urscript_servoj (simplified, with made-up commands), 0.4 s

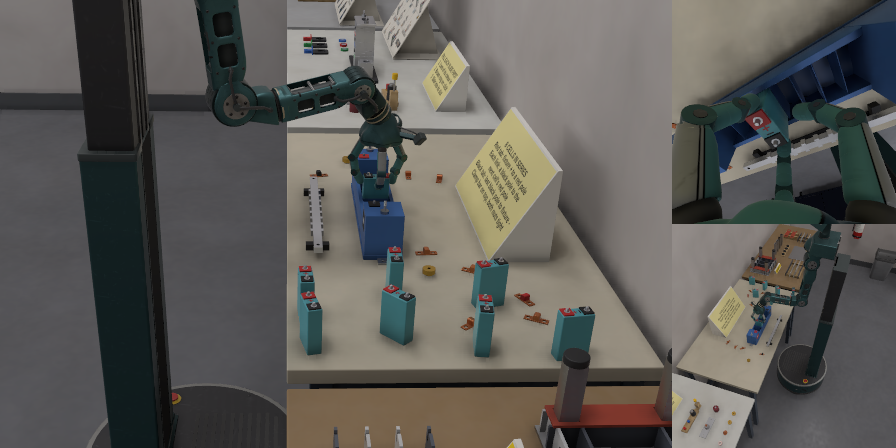R joints -16 -1 101 11 -62 164, 418 118 100, -1 1 -100, -86 -51 1, 50, tips 0 -39 153, 17 10 148, -35 20 153. Torso joints 829. Base. Camera 216 -1639 856, 6 90 -44, 100 -5 3
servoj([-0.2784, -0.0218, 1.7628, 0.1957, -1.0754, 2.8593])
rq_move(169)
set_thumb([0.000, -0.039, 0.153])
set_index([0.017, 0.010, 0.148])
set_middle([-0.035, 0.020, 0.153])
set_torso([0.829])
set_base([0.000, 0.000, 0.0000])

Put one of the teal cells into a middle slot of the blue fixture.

servoj([-0.2777, -0.0229, 1.7490, 0.2002, -1.0581, 2.8546])
rq_move(194)
set_thumb([0.000, -0.040, 0.152])
set_index([0.018, 0.010, 0.148])
set_middle([-0.034, 0.020, 0.153])
